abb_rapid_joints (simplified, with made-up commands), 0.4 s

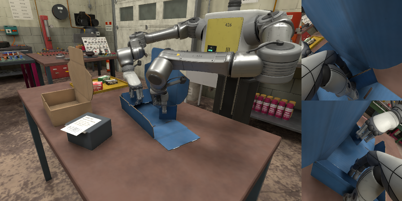R joints 63 50 -69 105 88 -58 -27, 603 -113 44, 0 -14 -99, 2 99 -14, 42, tips 14 22 133, 26 80 135, 7 80 135, -11 45 66. L joints 64 43 -65 95 108 -73 -55, 565 84 45, -12 9 -99, 41 91 3, 0, tips 18 -43 122, 20 -57 123, 7 -48 67, -11 -46 60. Torso joints 701. Base. Camera 989 639 383, -50 -78 -38, -84 54 1
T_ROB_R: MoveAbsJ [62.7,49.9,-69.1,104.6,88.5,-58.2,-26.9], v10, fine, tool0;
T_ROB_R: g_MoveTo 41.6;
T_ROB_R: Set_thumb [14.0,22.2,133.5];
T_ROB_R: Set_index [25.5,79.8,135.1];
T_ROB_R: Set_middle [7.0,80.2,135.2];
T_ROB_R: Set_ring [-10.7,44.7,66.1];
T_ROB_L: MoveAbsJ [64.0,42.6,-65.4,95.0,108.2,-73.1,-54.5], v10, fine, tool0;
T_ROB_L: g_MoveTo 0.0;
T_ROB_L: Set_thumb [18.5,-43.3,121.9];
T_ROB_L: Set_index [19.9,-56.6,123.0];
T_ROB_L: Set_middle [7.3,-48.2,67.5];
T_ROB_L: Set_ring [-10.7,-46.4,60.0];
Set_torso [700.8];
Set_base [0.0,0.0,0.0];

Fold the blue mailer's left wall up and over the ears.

T_ROB_R: MoveAbsJ [62.3,50.3,-69.0,104.5,88.7,-58.0,-27.6], v20, fine, tool0;
T_ROB_R: g_MoveTo 24.6;
T_ROB_R: Set_thumb [12.1,38.8,130.6];
T_ROB_R: Set_index [24.5,68.6,133.4];
T_ROB_R: Set_middle [6.2,68.1,132.5];
T_ROB_R: Set_ring [-10.7,44.8,65.9];
T_ROB_L: MoveAbsJ [63.9,42.5,-65.7,95.1,107.8,-72.8,-54.3], v10, fine, tool0;
T_ROB_L: Set_thumb [21.5,-69.8,108.1];
T_ROB_L: Set_index [24.9,-33.6,106.0];
T_ROB_L: Set_middle [7.2,-48.2,67.9];
T_ROB_L: Set_ring [-10.7,-46.2,60.2];
Set_base [0.0,-0.1,0.0];
